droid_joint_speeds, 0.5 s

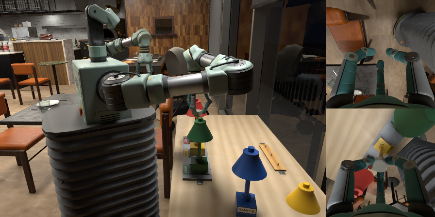R joints 98 35 -83 125 -123 121 71, 395 -133 218, 6 -3 -100, -92 38 -7, 29, tips 0 -24 146, 19 10 145, -19 11 145. L joints 127 73 -103 120 -117 132 -91, 354 379 288, 0 0 -100, -2 -100 0, 29, tips 0 23 146, 20 -11 146, -19 -11 146. Torso joints 326. Base. Camera -130 -935 559, 39 86 -32, 91 -42 -3

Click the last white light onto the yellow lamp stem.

[0.01, 0.00, 0.01, 0.01, 0.01, 0.01, 0.01, 0.78, 0.000, -0.040, 0.016, 0.049, 0.026, 0.025, -0.046, 0.027, 0.023, 0.00, 0.01, 0.00, 0.01, 0.00, 0.00, 0.00, 0.80, 0.000, 0.000, 0.000, 0.000, 0.000, 0.000, 0.000, 0.000, 0.000, 0.000, 0.000, 0.000, 0.000]
